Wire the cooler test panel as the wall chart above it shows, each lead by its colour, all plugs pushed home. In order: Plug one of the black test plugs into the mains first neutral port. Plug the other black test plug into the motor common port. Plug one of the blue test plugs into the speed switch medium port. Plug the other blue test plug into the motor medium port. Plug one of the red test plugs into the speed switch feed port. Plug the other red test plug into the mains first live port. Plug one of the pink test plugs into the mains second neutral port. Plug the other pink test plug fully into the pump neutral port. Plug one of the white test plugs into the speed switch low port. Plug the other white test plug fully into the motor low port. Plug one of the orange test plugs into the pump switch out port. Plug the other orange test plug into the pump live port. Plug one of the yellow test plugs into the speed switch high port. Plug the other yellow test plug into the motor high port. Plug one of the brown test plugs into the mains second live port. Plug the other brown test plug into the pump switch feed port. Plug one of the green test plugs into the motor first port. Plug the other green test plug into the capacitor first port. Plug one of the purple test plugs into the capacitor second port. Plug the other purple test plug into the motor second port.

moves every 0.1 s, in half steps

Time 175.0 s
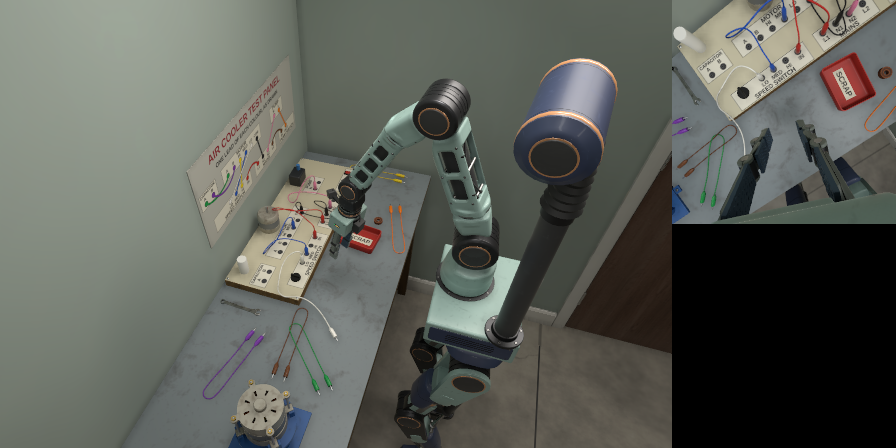C546 R499764481487599510565501576044e549624446

R544488474481522475500
R539490471478520476500
R534496467477520477500
R527500463476518479500
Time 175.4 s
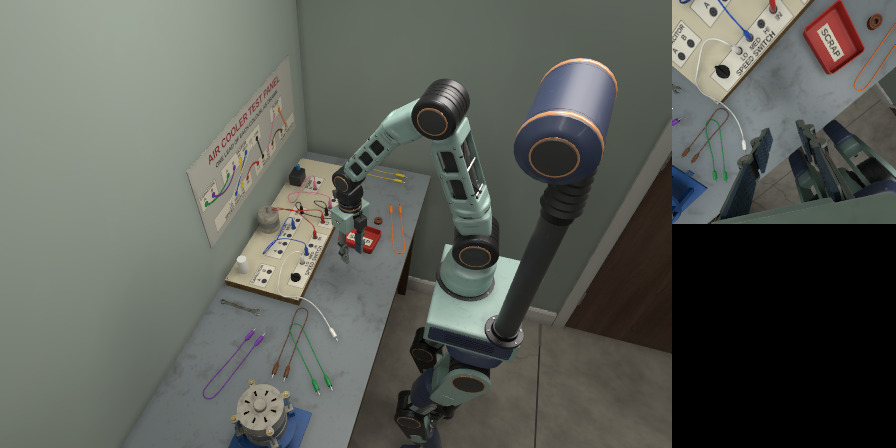C546 R507763474504600494576500565044e549624446

R518504459476516479500
R509510453474516478500
R500516450471514478500
R489524445470512480500
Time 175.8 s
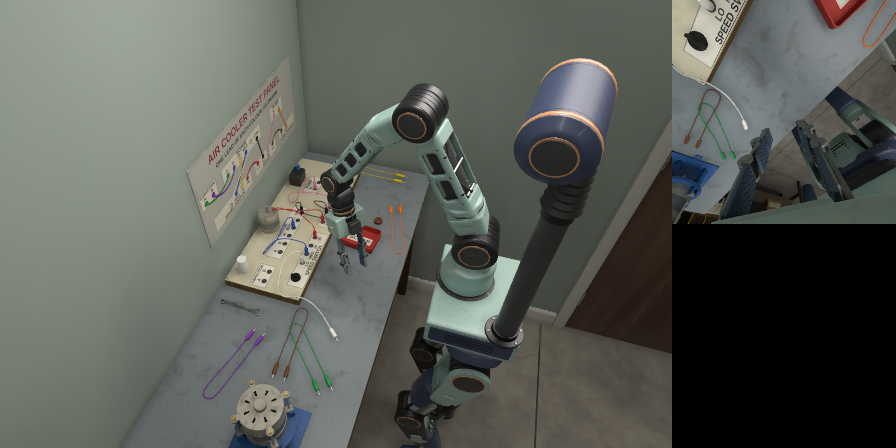C546 R508765464518595473582500557044e540628449

R478532440470512480500
R466538432470510480500
R455544430469508482500
R449550428468508483500
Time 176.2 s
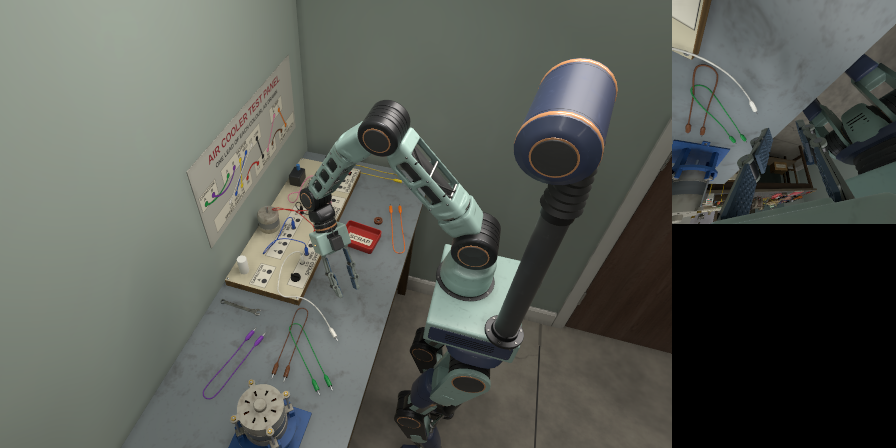C546 R500774449529582451586499551044e523641456

R449552428468508483500
R455558434469506485500
R463568447473506487500
R474568466478506490500
